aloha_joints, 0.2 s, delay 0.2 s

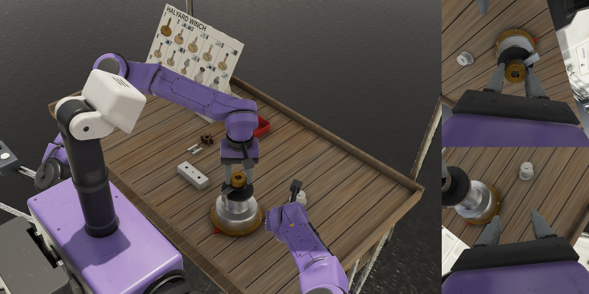R joints 155 50 27 133 90 31 18, 469 -133 105, 46 43 -77, 68 -73 0, 63. L joints 131 19 66 96 99 96 -94, 452 23 163, 0 0 -100, -76 65 0, 43. Torso joints 679. Base. Camera -183 -618 1070, 50 56 -66, 75 -66 1
[2.290, 0.332, 1.151, 1.675, 1.732, 1.668, -1.647, 0.46, 2.708, 0.867, 0.478, 2.324, 1.571, 0.533, 0.319, 0.67, 0.679, 0.000, 0.000, 0.000]

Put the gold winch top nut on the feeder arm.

[2.262, 0.342, 1.177, 1.672, 1.698, 1.691, -2.656, 0.35, 2.704, 0.864, 0.477, 2.322, 1.568, 0.530, 0.323, 0.67, 0.680, 0.000, 0.000, 0.000]
